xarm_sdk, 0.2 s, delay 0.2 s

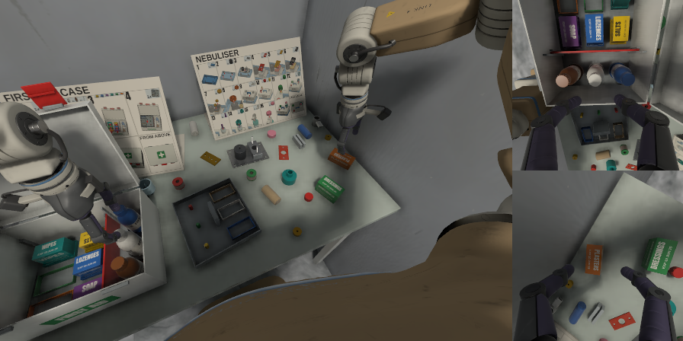R 395 -468 128, -9 -28 -96, -50 84 -20, 71, tips 0 -44 146, 0 44 147. L 357 177 173, 0 0 -100, 100 0 0, 49, tips 0 33 146, 0 -32 146. Base. Camera 88 -30 566, 56 -23 -80, -38 -92 0
right.set_servo_cartesian([394.6, -468.1, 127.9, -168.3, -12.2, -151.9])
right.set_gripper_position(481)
right.move_thumb(0.0, -44.1, 146.2)
right.move_index(0.0, 43.8, 146.7)
left.set_servo_cartesian([357.0, 177.1, 173.0, 179.8, 0.0, 90.3])
left.set_gripper_position(331)
left.move_thumb(0.0, 33.2, 145.7)
left.move_index(0.0, -32.5, 146.1)
base.move(0.0, 0.0, 0.0)

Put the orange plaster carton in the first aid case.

right.set_servo_cartesian([394.0, -469.0, 68.2, -168.1, -11.9, -151.8])
right.set_gripper_position(480)
right.move_thumb(0.0, -44.3, 146.2)
right.move_index(0.0, 43.8, 146.6)
left.set_servo_cartesian([357.2, 176.8, 172.9, 179.9, 0.0, 90.3])
left.set_gripper_position(330)
left.move_thumb(0.0, 33.0, 145.7)
left.move_index(0.0, -32.7, 146.1)
